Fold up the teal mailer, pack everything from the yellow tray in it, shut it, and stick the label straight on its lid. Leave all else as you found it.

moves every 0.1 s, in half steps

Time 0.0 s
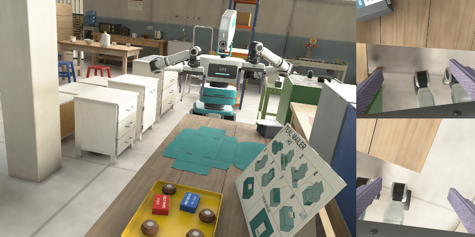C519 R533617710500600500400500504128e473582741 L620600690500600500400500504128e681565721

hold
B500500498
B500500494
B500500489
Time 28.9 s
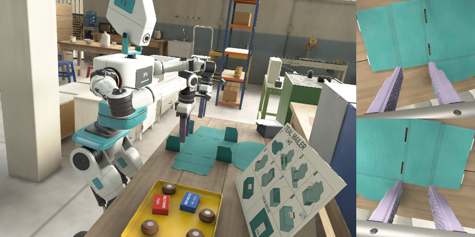C519 R520627542504599512472512405050e460577488 L545627625496599488471487405051e532570706

R538548382494500502500 L598548579506500498500
R534558394496500501500 L587558567504500499500
R529564415496500501500 L571562553503498498500e493518515
R518562449 L541558532e496512508
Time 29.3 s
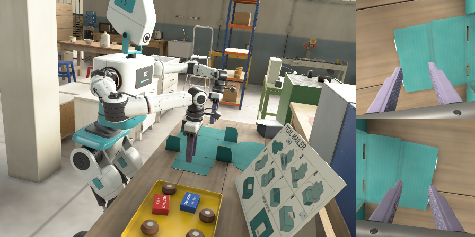C519 R528640518502600509472509405050e456581486 L565640640496600491472491405051e530575711

R506552481 L515550514502500496500
R501532494 L502530503
hold
hold
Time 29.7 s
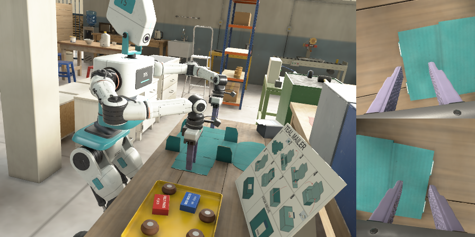C519 R528645517503600508472509404050e456584486 L566646641498600492471492405051e529576712

hold
R500512500 L499512498
R500520500 L497520499498498501500
R502520499 L497520499
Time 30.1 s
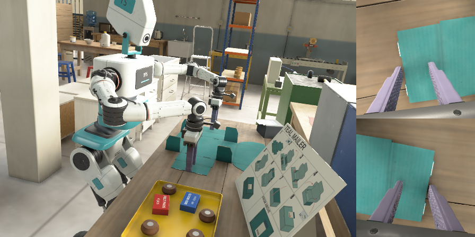C519 R528648516503600508472509404050e455585486 L565648641497600492472491405051e529577712

R503512501e500496500 L500512500
R501508502 L499508498
R501502504 L499506496
R503504512 L497506488
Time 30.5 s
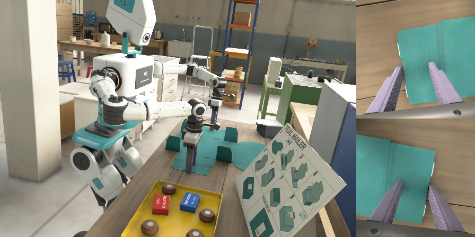C519 R528649517503600508472508404051e456584486 L565649641498600492472492404052e529578712

R505504518 L494506480
R506502520 L493504478
R506498520 L493500478
R506494520 L493496478
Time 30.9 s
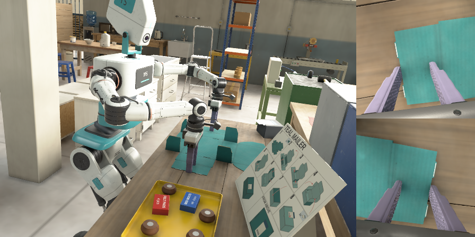C519 R529649518502600506471506405054e457584486 L565649640498600495472494404055e530578710

R506490520 L494492480
R505484521506498498506 L494484480494502502506
R506478523 L493478478
R506474527 L492472474
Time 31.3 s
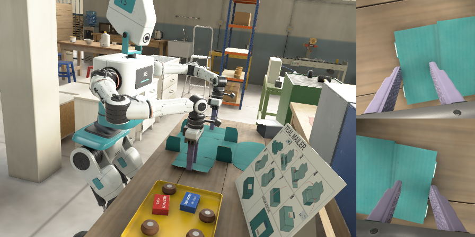C519 R529646518502600505471505404054e458583487 L565647640498600495472495404055e531577709

R508470529 L492466471
R509466535 L489464466
R510464539 L488464462
R511468544509498496500 L487466456489502502500
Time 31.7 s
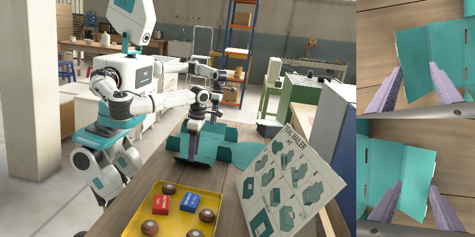C519 R530637522502600505471505404053e460580488 L564637636498600495472495404054e532574707

R512474545511498498500 L487472456488500503500
R509484535 L490482464
R504492517 L494488477492502503500
R493500483506500498500 L498480489492502503500
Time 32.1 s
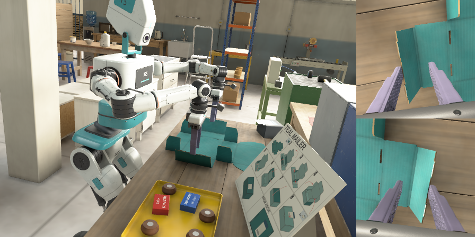C519 R531633526503600508472508404051e463579489 L562633631497600492472491404052e533572705

R486508454 L497468492491500501490
R484530448503500498500 L490474475489498498500
R488552457503498498500 L484492448487498495500
R494560477 L475504418483498492500
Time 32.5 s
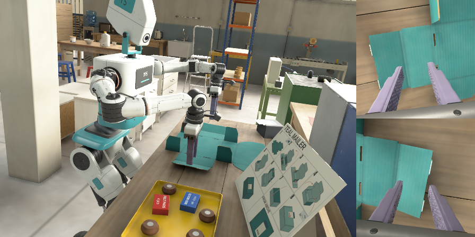C519 R528641516504599511472512405050e455582485 L560629623499598482473482405041e533571705

R501550497 L467506392474496491472e512508472
R501526504 L461510379470494489500e512510472
R501508502 L460516377470494489500
L469542402478496493500
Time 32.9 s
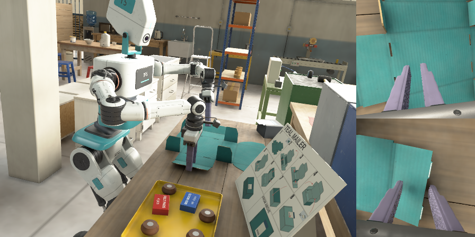C519 R528646516504599511473512405050e454584485 L551632597508592463474466410020e536574698

R500500500 L484572434488498496500
L493578461493500497500
L499566481
L501552494
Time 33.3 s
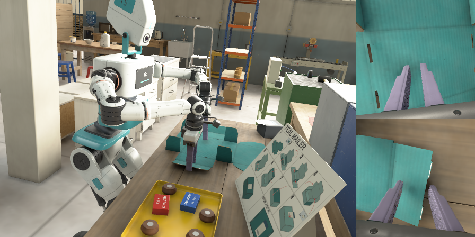C519 R528646516504599511473512405050e454584485 L550647589509591459474463411020e537582692

L502540499
L498532501
hold
hold
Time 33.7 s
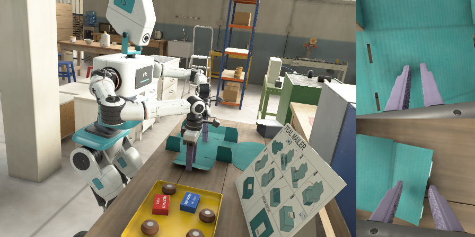C519 R528646516504599511473512405050e454584485 L550647589510590459473462411019e537584692

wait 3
R503502498
hold
R504502499
hold
hold
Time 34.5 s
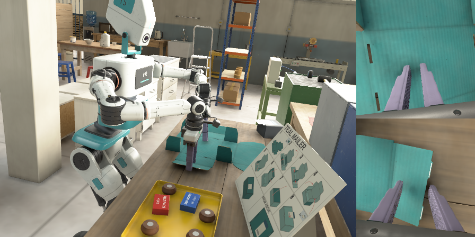C519 R528646516504599511473512405050e454584485 L550647589510591459473463411019e537584692

hold
R503506501501502502500
R503508505502502503500
R505504511499502503500
R507494517497500502500
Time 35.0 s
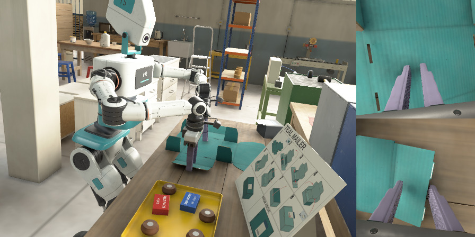C519 R529647518503599511471512405050e456584486 L550647589510591459473463411019e537584692

R509480520
R511472526
R514472534
R515476540
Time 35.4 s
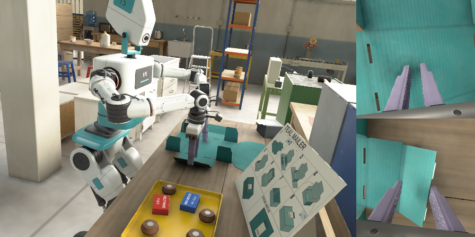C519 R530640522502600509471509405052e460582487 L550647589510591459473463411019e537583692

R516482545e525488512
R515484543
R514472534504500499500
R513458530506500498500
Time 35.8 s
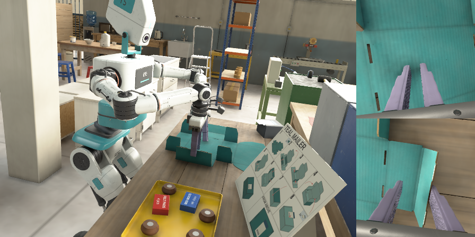C519 R532635530503599510471511405051e465580490 L550647589510591459473463411019e537583692

R514460534506500498500
R515470540504500499500
R517476546504500499500
R518478551506500498500
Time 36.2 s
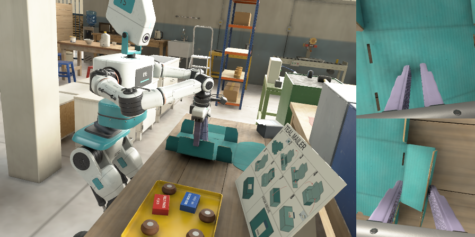C519 R535627539504599514471514405051e470577493 L550647589510591459473463411019e537583692

R520480554508500497500
R520484557511500498500
R520490557512500497500
R520498554512500497490
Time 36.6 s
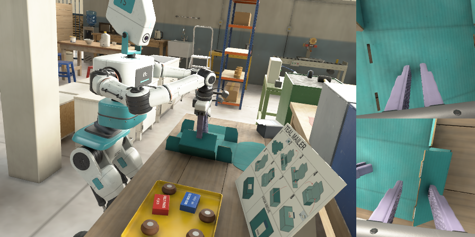C519 R539623551506598520471521406050e475577497 L550647589510591459473463411019e537583692

R517506549517500496500
R515514543518500495478
R514520534517500496500
R511522526515500497500
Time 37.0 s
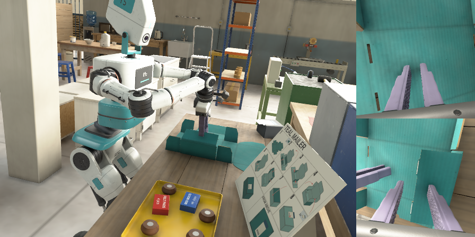C519 R542624561509595531472532409036e477580498 L550647589510591459473463411019e537583692

R508520519511500498500
R507512510506500498500
R501484494500500500500
R498454479497500502500
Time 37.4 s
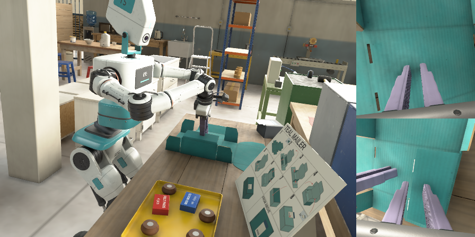C519 R542625563510593535473537411028e476582498 L550647589510591459473463411019e537583692

R495432472495500503500
R494424470494500502500
R495434472494500502500e501456502
R496454481494500502492e498462501 L500526500
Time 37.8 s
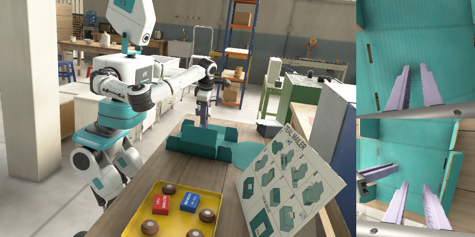C519 R541609557509595531473533410028e476573498 L550647589510591459473463411019e537583692

R503494505496502498500e501492502 L500506500
R510530529500504493500e504514502 L501482504501500502532
R516560552501504487500 L507466524
R517576568501506480500 L515456553
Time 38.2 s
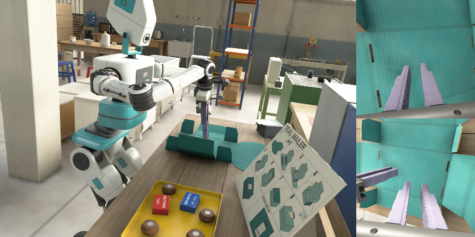C519 R543614563515594530472533410020e477574499 L550644591509591460474463411020e537581694

R519588577503508479500 L525460582504500502500
R519594577501506480500 L532468604512502507500
R517596561503504486500 L535482619520504508500
R514594539502502492500 L539494628526506509500e478480542
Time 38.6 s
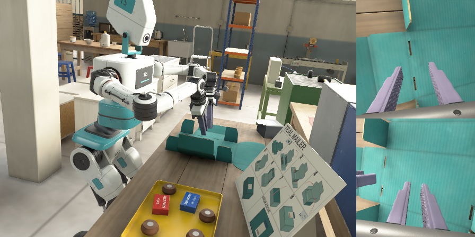C519 R546631577528592529473536411020e480585502 L556637610507593464474467409051e532577708

R510582522 L539500628528506512500e483482531
R508564512 L536504620528504512500e488488521
R503550505 L527518593523502509500e492492513
R500538500 L517530561516502506500e498502504
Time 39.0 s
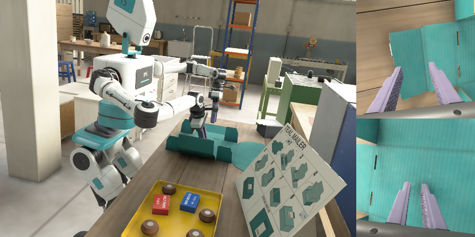C519 R548647582530591529473538411020e480591504 L564638638498599484472484405051e528575714

R497532499 L508542526509502503500
L503546501
L500530493
hold
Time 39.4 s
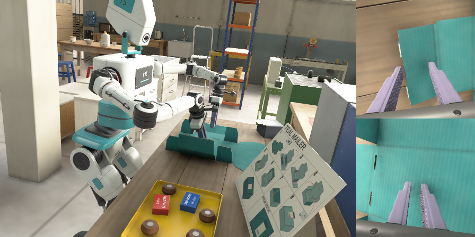C519 R548647581531590529473538411019e480592504 L565645641496599488472487405051e529577713

hold
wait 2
L504502499
L506502498
hold
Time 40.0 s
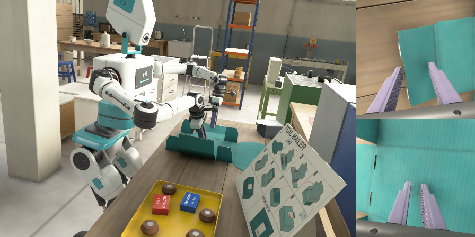C519 R548647581531590529473538411019e480592504 L565645641496599488472488405051e529577713

hold
L503502501
hold
L503504501
L502510499
L499514496
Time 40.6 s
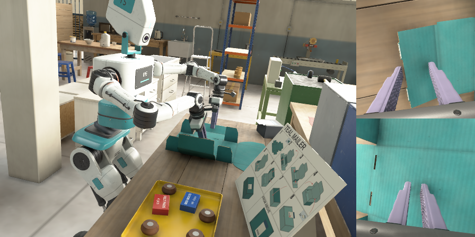C519 R548647582531590529473538411019e480592504 L565647640496599488472488405051e529577713

L499506488503500501500
L498494482504500499500
L495482479
L494472473
